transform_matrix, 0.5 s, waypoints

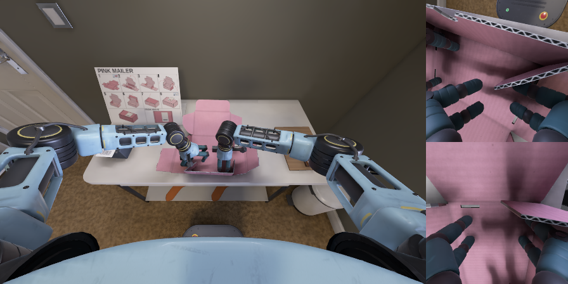R 441 -49 17, 0 0 -100, -100 4 0, 79, tips 18 -45 131, 19 50 131, -19 43 131, -19 -45 131. L 440 70 23, -1 -34 -94, -25 91 -32, 36, tips 19 26 111, 19 -26 111, -19 -26 110, -19 26 111. Base. Head 0 55. Camera 123 0 636, 57 0 -82, 0 -100 0
right matrix: -0.042 -0.999 0.004 0.441 -0.999 0.042 0.003 -0.049 -0.003 -0.004 -1.000 0.017; gripper: 0.079; thumb: 0.018 -0.045 0.131; index: 0.019 0.050 0.131; middle: -0.019 0.043 0.131; ring: -0.019 -0.045 0.131
left matrix: -0.968 -0.251 -0.012 0.440 -0.232 0.912 -0.337 0.070 0.096 -0.324 -0.941 0.023; gripper: 0.036; thumb: 0.019 0.026 0.111; index: 0.019 -0.026 0.111; middle: -0.019 -0.026 0.110; ring: -0.019 0.026 0.111
base: 0.000 0.000 0.000
head: 0.000 0.962

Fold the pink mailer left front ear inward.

right matrix: -0.046 -0.999 -0.003 0.441 -0.999 0.046 0.001 -0.050 -0.001 0.003 -1.000 0.008; gripper: 0.081; thumb: 0.019 -0.048 0.131; index: 0.019 0.049 0.131; middle: -0.019 0.048 0.131; ring: -0.019 -0.048 0.131
left matrix: -0.991 -0.132 -0.015 0.426 -0.115 0.909 -0.401 0.052 0.067 -0.396 -0.916 0.017; middle: -0.019 -0.027 0.111
head: -0.003 0.961
